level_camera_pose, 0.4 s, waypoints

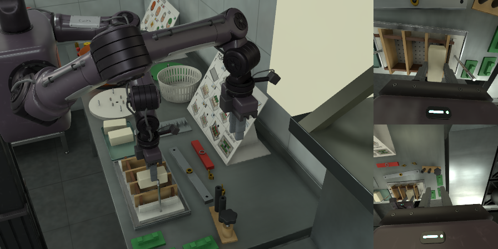R 116 616 830, 0 100 0, 35 1 -94, 24. L -131 879 970, 0 100 0, 35 0 -94, 40. Base. Camera 1008, -1 58 81, 100 2 0
R529654457500600500535501406024 L467720492500600500535500406040 B500500500

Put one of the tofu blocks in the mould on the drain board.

L467721493500600500535500406039
